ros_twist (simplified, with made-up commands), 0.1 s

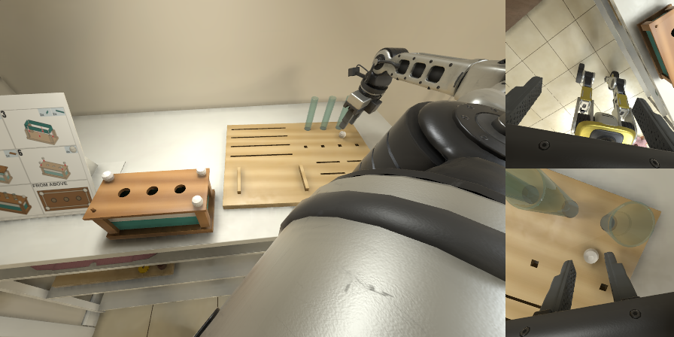R 218 -699 932, 19 -5 -98, -24 -97 0, 36. L 365 171 1254, 0 0 -100, 0 -100 0, 110. Base. Head -49 48. Camera 91 -59 1330, 44 -51 -74, -76 -65 0

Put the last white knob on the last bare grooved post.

right_twist: {linear: {x: -0.003, y: -0.004, z: -0.020}, angular: {x: 0.00, y: 0.00, z: 0.00}}
right_gripper: {position: 0.036}
left_twist: {linear: {x: 0.000, y: 0.000, z: 0.000}, angular: {x: 0.00, y: 0.00, z: 0.00}}
left_gripper: {position: 0.110}
cmd_vel: {linear: {x: 0.000, y: 0.000}, angular: {z: 0.00}}
head: {pan: 0.00, tilt: 0.00}
